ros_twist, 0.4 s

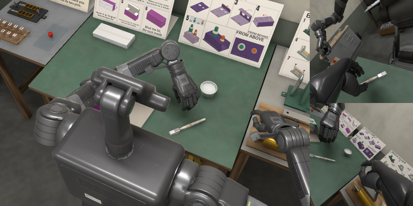R 399 -316 981, 15 14 -98, 89 42 19, 0, tips 32 78 95, 29 110 122, 5 40 64, -10 38 59, -22 37 54. L 422 -19 932, 0 -7 -100, 57 82 -6, 26, tips 15 -26 124, 21 -67 126, 4 -68 125, -12 -68 122, -27 -70 109. Base. Camera -317 -232 1976, 54 24 -81, 42 -91 1

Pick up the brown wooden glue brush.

right_twist: {linear: {x: 0.000, y: -0.001, z: 0.000}, angular: {x: 0.00, y: 0.00, z: 0.00}}
right_gripper: {position: 0.000}
right_thumb: {thumb_x: 0.000, thumb_y: 0.000, thumb_z: 0.000}
right_index: {index_x: 0.000, index_y: 0.000, index_z: 0.000}
right_middle: {middle_x: 0.000, middle_y: 0.000, middle_z: 0.000}
right_ring: {ring_x: 0.000, ring_y: 0.000, ring_z: 0.000}
right_little: {little_x: 0.000, little_y: 0.000, little_z: 0.000}
left_twist: {linear: {x: 0.003, y: -0.100, z: -0.180}, angular: {x: 0.13, y: -0.02, z: -0.23}}
left_gripper: {position: 0.026}
left_thumb: {thumb_x: 0.000, thumb_y: 0.000, thumb_z: 0.000}
left_index: {index_x: 0.000, index_y: 0.000, index_z: 0.000}
left_middle: {middle_x: 0.000, middle_y: 0.000, middle_z: 0.000}
left_ring: {ring_x: 0.000, ring_y: 0.000, ring_z: 0.000}
left_little: {little_x: 0.000, little_y: 0.000, little_z: 0.000}
cmd_vel: {linear: {x: 0.000, y: 0.000}, angular: {z: 0.000}}
